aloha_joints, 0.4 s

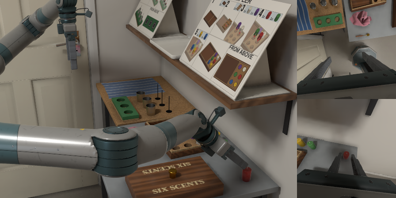R joints 92 32 -103 73 -122 45 -125, 912 -238 86, 72 5 -69, 7 -100 0, 38. L joints 110 61 -72 119 118 -115 66, 439 338 316, 0 0 -100, 0 -100 0, 128. Torso joints 572. Base. Camera 324 -1124 751, 27 88 -39, 95 -30 -1
[1.924, 1.061, -1.252, 2.076, 2.062, -2.010, 1.155, 1.00, 1.601, 0.562, -1.800, 1.277, -2.128, 0.784, -2.184, 0.30, 0.572, 0.000, 0.000, 0.000]

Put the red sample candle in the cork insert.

[1.924, 1.061, -1.253, 2.075, 2.062, -2.010, 1.154, 1.00, 1.587, 0.544, -1.800, 1.228, -2.113, 0.764, -2.211, 0.41, 0.572, 0.000, 0.000, 0.000]
